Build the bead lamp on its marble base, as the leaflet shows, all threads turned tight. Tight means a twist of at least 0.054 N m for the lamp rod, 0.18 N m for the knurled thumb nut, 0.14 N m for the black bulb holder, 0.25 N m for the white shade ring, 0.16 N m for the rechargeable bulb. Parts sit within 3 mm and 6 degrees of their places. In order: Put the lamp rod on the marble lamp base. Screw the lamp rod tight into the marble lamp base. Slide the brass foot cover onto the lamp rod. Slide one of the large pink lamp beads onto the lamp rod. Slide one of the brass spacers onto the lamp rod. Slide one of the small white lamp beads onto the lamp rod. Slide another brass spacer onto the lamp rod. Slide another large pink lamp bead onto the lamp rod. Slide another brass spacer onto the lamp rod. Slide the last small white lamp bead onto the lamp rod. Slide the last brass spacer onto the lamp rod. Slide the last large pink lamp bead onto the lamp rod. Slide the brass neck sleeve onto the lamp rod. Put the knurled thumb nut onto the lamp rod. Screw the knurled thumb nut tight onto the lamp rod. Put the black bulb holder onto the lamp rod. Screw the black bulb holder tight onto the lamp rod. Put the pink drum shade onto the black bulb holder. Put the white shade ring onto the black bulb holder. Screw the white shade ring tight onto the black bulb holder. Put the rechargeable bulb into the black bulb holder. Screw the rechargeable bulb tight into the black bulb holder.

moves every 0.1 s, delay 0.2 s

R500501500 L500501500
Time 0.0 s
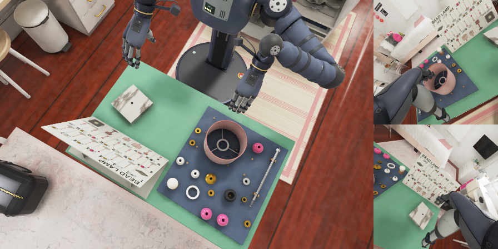C573 R464685374500600500450500413096t515488623i521606624m504606625r487607622l472604602e420661450 L552710344500600500549500587096t515512623i521394624m504394625r488393622l472396602e635700359

hold
Li501500500r500511501l500502501
Li502500500m501500500r500542494l502524507
Li502500500m502500500r502564467l506554496
Lr503551448l507561468
Ll504538454
Lr501504479l502512463
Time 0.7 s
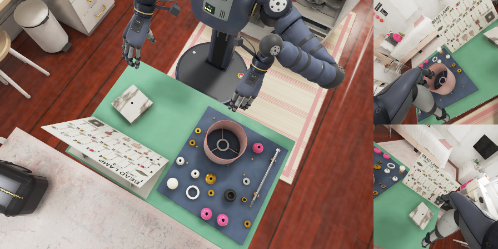C573 R464685374500600500450500413096t515488623i521606624m504606625r487607622l472604602e420661450 L552710344500600500549500587096t515512623i523395624m505394625r488437614l474422609e635700359

Ll500500483
Lr500500495l501500494
Rm500498500
Ri498500500m500481499r500489501l500498501
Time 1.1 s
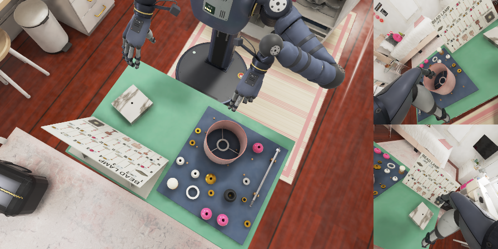C573 R464685374500600500450500413096t515488623i521606624m504606625r487607622l472604602e420661450 L552710344500600500549500587096t515512623i523394624m506394625r490461571l479461562e635700359

Ri496500500m500456485r500458494l502476507
Ri495500500m502445462r502437467l506446496
Rm502458456r503449447l507439468
Ri498500500m502482469r502476456l505461455
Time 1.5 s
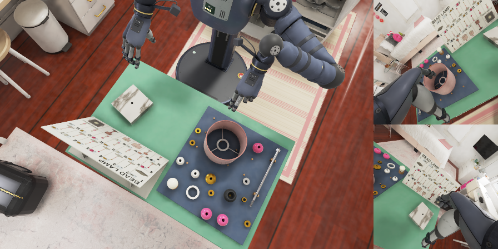C573 R464685374500600500450500413086t515488623i518605624m504573618r487578620l473590608e420661450 L552710344500600500550500587096t515512623i523394624m506394625r490460567l479461559e635700359

Rr501496479l501489465
Rm500499494l500501483
Rm500500495r500500498 Lt500499500i501502501m500501500
Rr500501496l501500497 L503504495500496500500t500491501i501512501m500509500
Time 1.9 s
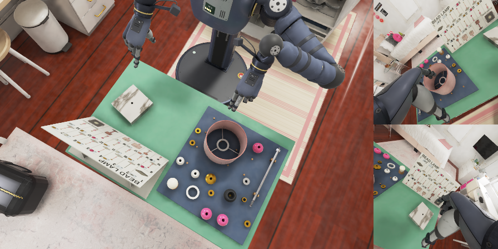C573 R464685374500600500450500413072t515488623i516605624m506544579r490539571l479538566e420661450 L552710344500600500550500587096t515512623i523394624m506394625r490460567l479461559e635700359

L508508486501491500500t500488501i500514501m500512500
Rr500500498 L513512473502484500500t500486501i500512500m500512500
Rr500500499 L518517463502478500500t500489500i500510499m500512500
L522520456502473499500t500489500i500511500m500512500
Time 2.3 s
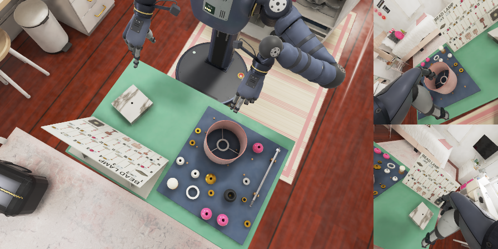C573 R464685374500600500450500413072t515488623i516605624m506544574r490540567l479539560e420661450 L553712342500600501544499590086t515505624i524406626m506402625r490460567l479461559e636701360

L525522452502471499500t500487500i500512500m500512500
L525522450502469500500t500487500i500513500m500512500
L526523450502469500500t500489500i500512500m500512500
L526523450502469500500t500491500i500507500m500512500
